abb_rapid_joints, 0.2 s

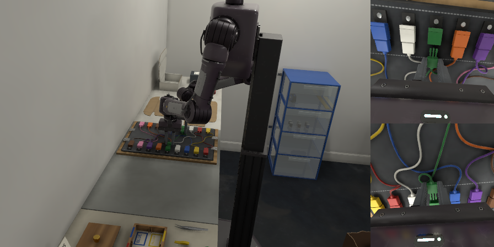R joints -28 14 -7 103 -30 -71 125, 272 -209 36, 0 0 -100, 100 10 0, 21. L joints 9 4 -54 76 -39 -75 8, 305 -57 36, 0 0 -100, 99 11 0, 21. Torso joints 935. Base. Camera -49 1447 852, 17 -89 -42, -98 -21 6
T_ROB_R: MoveAbsJ [-27.8,14.5,-6.7,103.1,-29.7,-70.8,125.4], vmax, fine, tool0;
T_ROB_R: g_MoveTo 20.6;
T_ROB_L: MoveAbsJ [9.2,3.7,-53.6,75.8,-39.3,-74.9,7.7], vmax, fine, tool0;
T_ROB_L: g_MoveTo 20.6;
Set_torso [935.2];
Set_base [0.0,0.0,0.0];

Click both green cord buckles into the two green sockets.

T_ROB_R: MoveAbsJ [-27.7,14.3,-6.2,102.8,-30.0,-70.7,125.2], vmax, fine, tool0;
T_ROB_R: g_MoveTo 0.4;
T_ROB_L: MoveAbsJ [8.9,4.6,-54.0,76.9,-39.1,-74.7,7.9], vmax, fine, tool0;
T_ROB_L: g_MoveTo 0.0;
